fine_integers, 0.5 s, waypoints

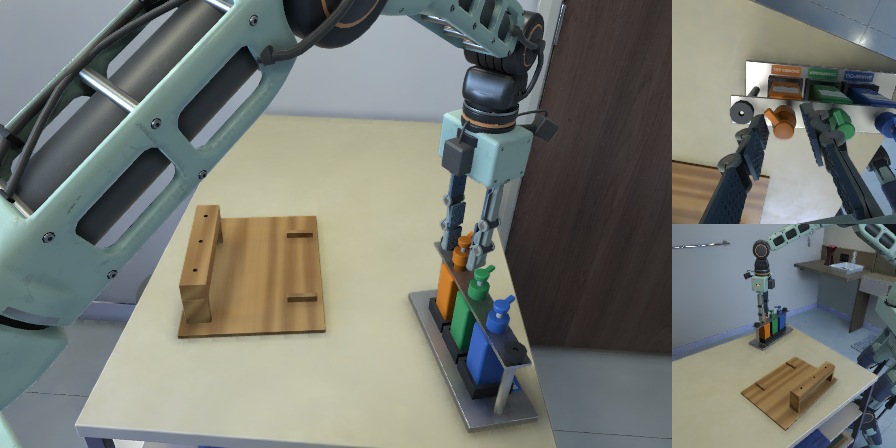R 654 37 151, 0 0 -100, -22 -97 0, 39. Base. Camera 84 -286 623, 58 58 -57, 72 -70 2
65384,3687,15149,-31190,3521,51,3900,0,0,0

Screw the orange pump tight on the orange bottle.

65385,3690,15140,-31190,3533,49,1323,-20,-2,1
